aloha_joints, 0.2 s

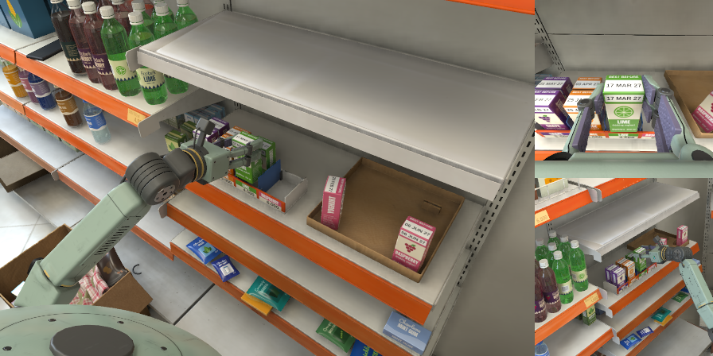R joints -81 96 45 119 88 58 -25, 722 47 904, 87 -40 -30, -42 -91 0, 51. Torso joints 280. Base. Camera 70 -172 1417, 72 19 -67, 22 -97 -4
[-1.417, 1.672, 0.779, 2.083, 1.533, 1.007, -0.445, 0.42, 0.280, 0.000, 0.000, 0.000]

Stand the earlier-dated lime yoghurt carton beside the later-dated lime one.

[-1.409, 1.641, 0.827, 2.110, 1.589, 0.971, -0.456, 0.41, 0.280, 0.000, 0.000, 0.000]
